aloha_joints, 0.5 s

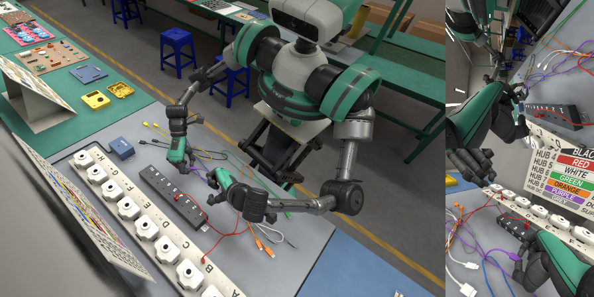R joints 33 40 -37 110 60 -66 23, 459 -66 63, -24 35 -91, 89 46 -6, 3, tips 17 33 108, 19 55 111, 7 45 63, -10 42 56, -22 42 51. L joints 43 33 -23 94 96 -91 -116, 501 101 164, 45 -52 -73, 74 67 -2, 14, tips 17 -27 107, 17 -67 108, 6 -43 74, -10 -40 66, -21 -39 59. Torso joints 274. Base. Camera 748 404 796, -46 -49 -74, -77 64 6
[0.751, 0.572, -0.407, 1.638, 1.682, -1.590, -2.016, 0.14, 0.017, -0.027, 0.107, 0.017, -0.067, 0.108, 0.006, -0.043, 0.074, -0.010, -0.040, 0.066, -0.021, -0.039, 0.059, 0.571, 0.694, -0.646, 1.914, 1.056, -1.146, 0.400, 0.03, 0.017, 0.033, 0.108, 0.019, 0.055, 0.111, 0.007, 0.045, 0.063, -0.010, 0.042, 0.056, -0.022, 0.042, 0.051, 0.274, 0.000, 0.000, 0.000]

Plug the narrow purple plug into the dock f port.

[0.693, 0.536, -0.465, 1.858, 1.608, -1.505, -1.825, 0.14, 0.017, -0.026, 0.106, 0.017, -0.067, 0.107, 0.006, -0.043, 0.074, -0.010, -0.040, 0.066, -0.021, -0.039, 0.059, 0.612, 0.451, -0.619, 1.626, 1.504, -1.180, 0.121, 0.00, 0.019, 0.052, 0.096, 0.023, 0.034, 0.094, 0.007, 0.044, 0.064, -0.010, 0.042, 0.057, -0.021, 0.041, 0.052, 0.274, 0.000, 0.000, 0.000]
